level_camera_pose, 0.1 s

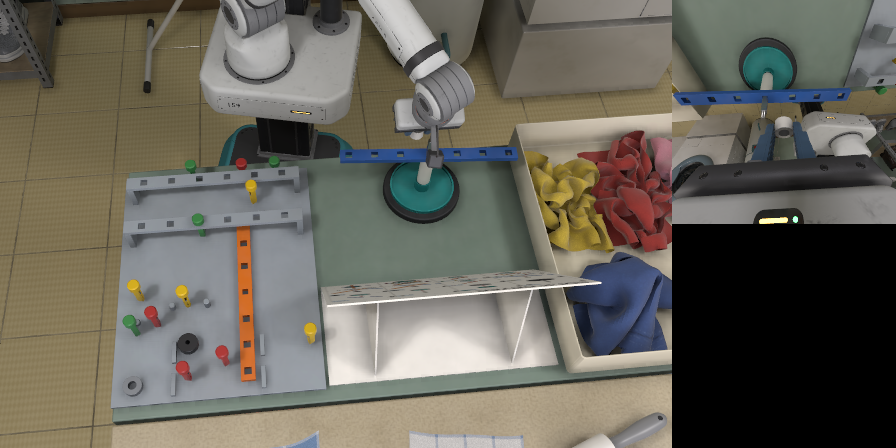R 157 980 769, -5 91 41, -99 -1 -11, 25. Camera 1208, 1 87 50, 100 -1 0
R539745442495591541401499489025

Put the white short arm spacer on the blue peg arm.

R546744444495591541400499490001
